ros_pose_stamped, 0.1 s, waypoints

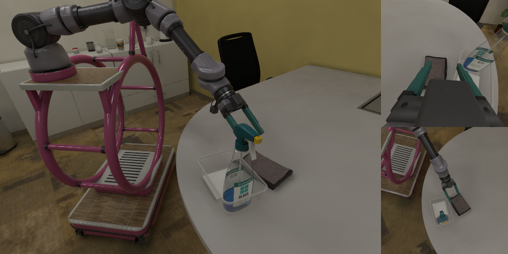R 469 749 141, 55 57 -61, 72 -69 1, 64. Camera 1045 665 515, -84 -16 -51, -16 99 -5
pose: {position: {x: 0.4693, y: 0.7489, z: 0.1414}, orientation: {x: -0.826, y: -0.353, z: -0.406, w: 0.170}}
gripper: {position: 0.0643}

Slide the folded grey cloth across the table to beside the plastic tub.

pose: {position: {x: 0.4830, y: 0.7242, z: 0.2100}, orientation: {x: -0.815, y: -0.324, z: -0.449, w: 0.174}}
